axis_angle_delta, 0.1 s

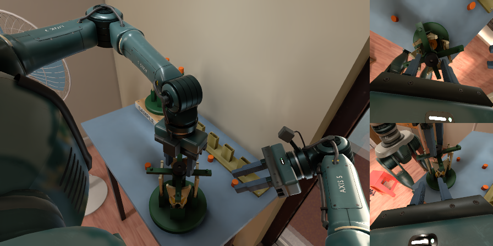R 442 -109 983, -66 56 -50, 65 76 0, 32. L 357 10 987, 0 0 -100, 31 -95 0, 50. Base. Camera 120 -270 1430, 51 58 -64, 77 -63 4

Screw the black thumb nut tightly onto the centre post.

left position: 0.0 0.0 0.0; gripper: 2.3
base: 0.0 0.0 0.0
